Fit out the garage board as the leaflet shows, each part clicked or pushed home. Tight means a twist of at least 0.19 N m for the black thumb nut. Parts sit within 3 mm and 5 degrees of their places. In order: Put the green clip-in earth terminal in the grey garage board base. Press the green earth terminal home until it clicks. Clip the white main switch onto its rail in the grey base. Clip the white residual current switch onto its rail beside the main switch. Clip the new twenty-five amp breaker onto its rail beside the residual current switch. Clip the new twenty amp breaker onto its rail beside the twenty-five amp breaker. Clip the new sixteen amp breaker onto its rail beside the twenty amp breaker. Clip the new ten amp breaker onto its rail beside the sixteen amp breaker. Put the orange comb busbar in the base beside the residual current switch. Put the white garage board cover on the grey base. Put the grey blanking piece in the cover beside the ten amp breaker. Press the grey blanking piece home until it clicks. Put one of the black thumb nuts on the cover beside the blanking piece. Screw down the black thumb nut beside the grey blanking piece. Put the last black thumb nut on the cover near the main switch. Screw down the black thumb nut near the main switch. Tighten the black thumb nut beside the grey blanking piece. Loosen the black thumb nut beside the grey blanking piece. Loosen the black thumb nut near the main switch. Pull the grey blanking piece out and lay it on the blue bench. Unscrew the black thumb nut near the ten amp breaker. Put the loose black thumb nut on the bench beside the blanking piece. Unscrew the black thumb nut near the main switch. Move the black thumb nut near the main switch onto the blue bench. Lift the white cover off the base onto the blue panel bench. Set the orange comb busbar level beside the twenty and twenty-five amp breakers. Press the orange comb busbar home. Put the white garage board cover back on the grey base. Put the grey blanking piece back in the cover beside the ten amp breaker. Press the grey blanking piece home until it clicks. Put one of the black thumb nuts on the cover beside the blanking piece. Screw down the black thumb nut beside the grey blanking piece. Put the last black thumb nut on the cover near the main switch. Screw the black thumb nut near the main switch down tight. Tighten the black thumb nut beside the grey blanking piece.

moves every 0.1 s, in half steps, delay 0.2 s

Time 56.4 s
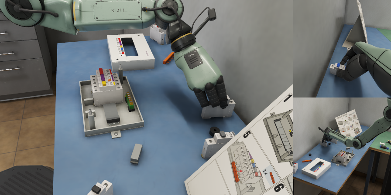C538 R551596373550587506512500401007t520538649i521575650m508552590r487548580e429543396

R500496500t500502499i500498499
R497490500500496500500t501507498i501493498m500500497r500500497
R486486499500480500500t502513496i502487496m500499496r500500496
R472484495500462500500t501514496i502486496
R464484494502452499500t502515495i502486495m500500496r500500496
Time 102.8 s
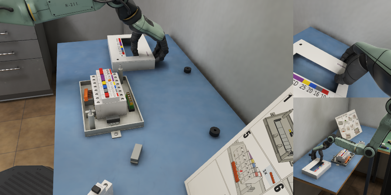C538 R502601445491598516598506521049t520519649i527588650m505588650r484587646e396546401

Rt504549484i500478493m500491496r500494498
Rt505550482i499473492m500487496
Rt505552480i499469490m500482494
Rt504552480m501482495
Ri500468490m501483495
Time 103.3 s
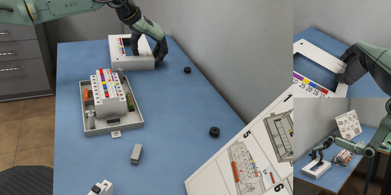C538 R502601445491598516598506521046t521523648i527588650m505588650r483587645e396546401

hold
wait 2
R500494500
R500490500
hold
hold
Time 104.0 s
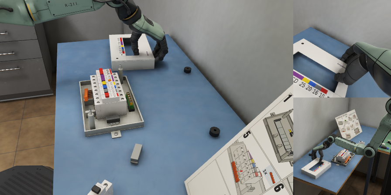C538 R502600445491598516598506521046t521522649i526587650m505587650r483586645e396546401

Rt502552480r501493499
hold
R500494500
R499470496
R498442486
R494422458501498502500
R489412431
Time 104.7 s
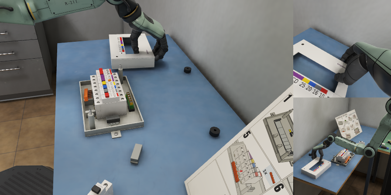C538 R502595444491598515598506521046t521522649i526587650m505587650r483586645e396546400

R487422404501496502500
R486442387
R485464379500496503500t501552480
R484480375
R483494371498496501500
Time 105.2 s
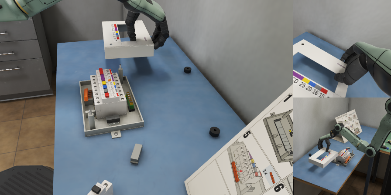C538 R499576421491598516597505523046t521522649i526587650m505587650r483586645e394546394

R483502371
R483508371501496502500
R484514375501496502500
R487524391
R489530412498498501500t501551481i501469491
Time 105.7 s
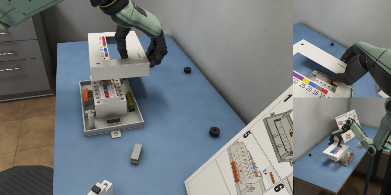C538 R495576386491598516596505527046t520522649i526587650m505587650r483586645e394546385

R492536444
R495536473
R498524491t501550481i499471491m501484495
Rt501549482i499472491
hold
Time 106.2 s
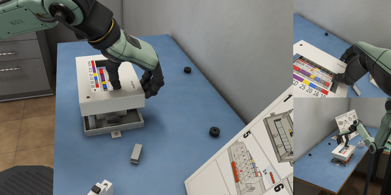C538 R492585369490598515596505528046t519522649i528587650m505587650r484587646e394546382

Rt501548483m500485495
hold
R501500502498500501500
R501504504496498501500
R501506504
R498510501
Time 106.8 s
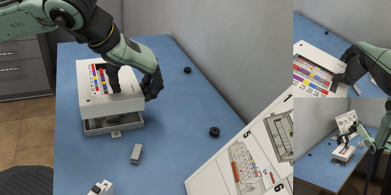C538 R493586369490599514596506528046t519522649i528587650m505587650r484587646e394546382

R499510498
R500508500
R500502500
hold
hold
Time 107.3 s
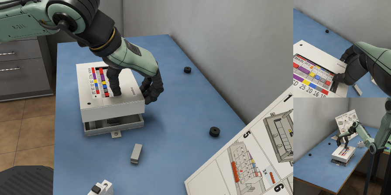C538 R493588369490599513596506528046t519522649i528587650m505587650r484587646e393546382

R498502501
R500504503500502500500
R500508503
R498508501
R497508500
R499508498
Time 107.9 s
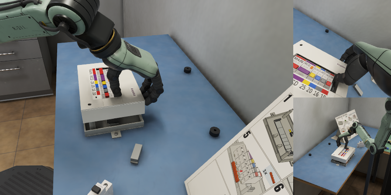C538 R493590370490599512596506527046t519522649i528587650m505587650r484587646e392546383

R499510498
R500512500503500500500
R500516500506500500500t502548483
R500516500507500502500
R500514500505500503500
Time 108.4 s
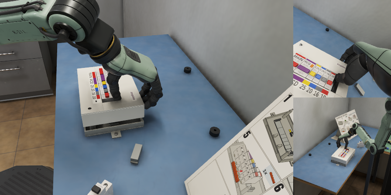C538 R493593369491599514596505528046t519522649i528587650m505587650r484587646e392546383

R502510499504500502500
R500506500
hold
hold
R500500500t501526495i499486497m501492498r500496499
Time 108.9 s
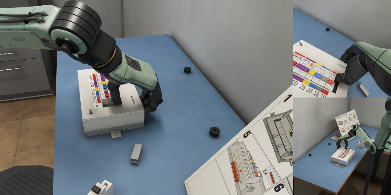C538 R493596369489598517596505528046t519522649i528587650m505587650r484587646e393546382

R500496500t501500500i500499500m500499500r500499500
Rt500499500i500501500m500501500r500501500
hold
Rt500501500i500501500m500501500r500502500
Rt500500499i500501500m500501500
R500496500t500496500i500505500m500505500r500505500
R500490500t500494499i500508499m500509499r500507500
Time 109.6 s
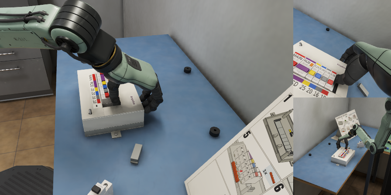C538 R493595369489598517596506528051t519519649i527589650m505589650r483589646e393546382

R500470500t501492500i500509500m500510500r500509500
R498454501t501495500i500504500m500505500r500505500
R500460500t501500500m500501500
R500478500t500503500m500498500
R500492500
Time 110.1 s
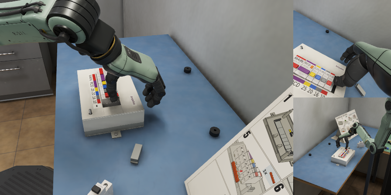C538 R493588369490598517596505528068t520511648i527598650m505599650r483598646e394546381

hold
hold
hold
Rt500497501i499504501m500495498r500499499
Rt500489501i497513501m500479487r501482494
Rt500480501i494521500m502463466r502459474
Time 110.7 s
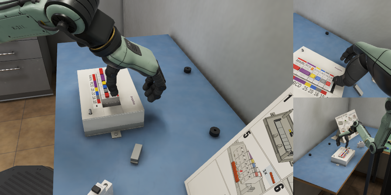C538 R493587369489598517596506528065t520513649i527599650m505596649r483598645e394546381

Rt500478498i494521497m503463451r502456451
Rt500485498m504481460r501473445
Rt500493498i498505498m501494481r500492465
Rm500498492r501498489
Rm500499494r501500495
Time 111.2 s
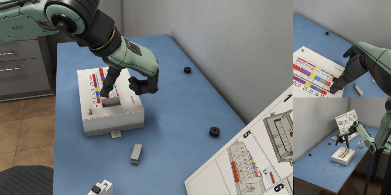C538 R493587369489598517596506528080t519488648i520620650m508554595r486549585e394546381

hold
R500496500t500502501i500498501m500500498
R500480494499494498500t500505501i500494500
R503462485499486498500t500508501i500491500
R504450473496474498500t500510501i500490500
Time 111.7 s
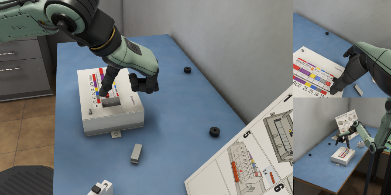C538 R493585369489598517595505529078t519489648i520619650m508552590r487549580e395546381

R506448464495466497500t500510500i500491500
R506460464496466495500i500490500
R504476468497470497500t500504498i500495500
R501490483497482500500t500503498i500494500
Rt500506500i500495500
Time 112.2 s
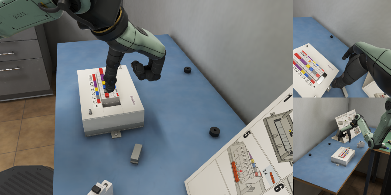C538 R494574360489599510584504554057t520502649i520604650m508552590r487549580e405541373

R498500501500500500500t500506500
Rt500506500
Rt500505500
Rt500502500i500498500
R500510500t500509500i500491500m500500498r500500498e500510500
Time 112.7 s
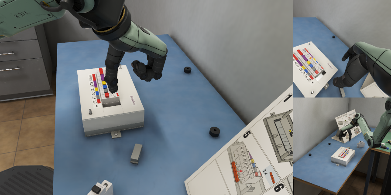C538 R494573359489599509582504556046t520510648i520599650m508552590r487549580e406541372

R501526502t500502500i500499500m499500500r500499500e500526500
R501540502i500503500m500500501r500500501e500538500
R500546500m500500501e498542501
R500542500e498542501
R500532500e502540499
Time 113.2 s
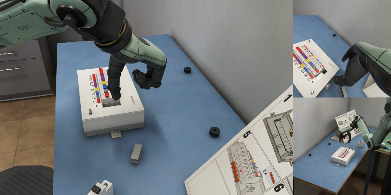C538 R494582359489599509582504556043t520514649i520598650m508552590r487548580e406548373

R500516500e502524499
hold
hold
hold
hold
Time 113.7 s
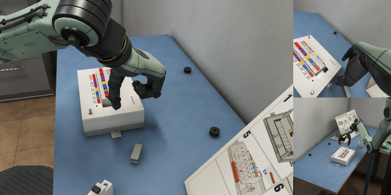C538 R494586359489599509583504556043t520513649i520599650m508552590r487549580e406553372

R501498486499486498500
R504496471496472495500
R507500455496458493500
R508504444495446491500
R507512437497442490500
R508520438497442490500
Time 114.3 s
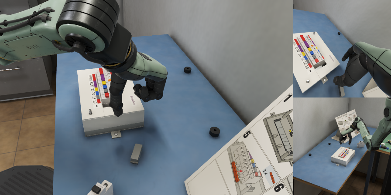C538 R495586352492600504566502575043t520513649i520599650m508552590r487549580e414548365

R506534445497450490500
R505544456498460491500
R502546475499474496500
R501540489497488497500
R500524497499496498500
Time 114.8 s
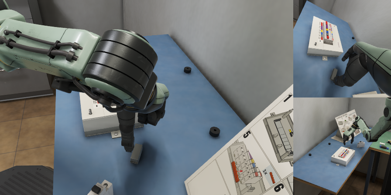C538 R497595337499600501526499597043t520513649i520599650m508552590r487549580e425536354

hold
hold
hold
R501514502t500503500i500498500
R500528503497500500500t500506500i500495500
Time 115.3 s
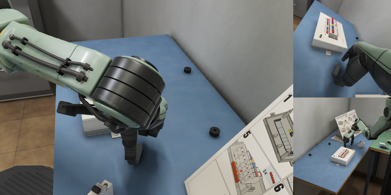C538 R498599336500600501522499598043t520513649i520599650m508552590r487549580e425536354

R500530503
R498526501t500505500i500495500
R500516500t500504500i500495500
R500506500i500495500
Rt500503500i499495500
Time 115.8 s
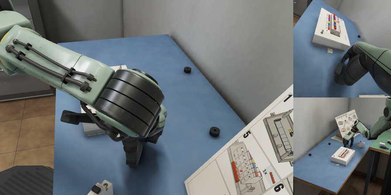C538 R497606337500600499522501598034t520520649i520593650m508552590r487549580e426536354

R500500500t500503500i499496500
Rt500504500i500495500
R500500500t500504500i500495500
Rt500499500i500499500
Rt501506499i501494499m500500499r500500499
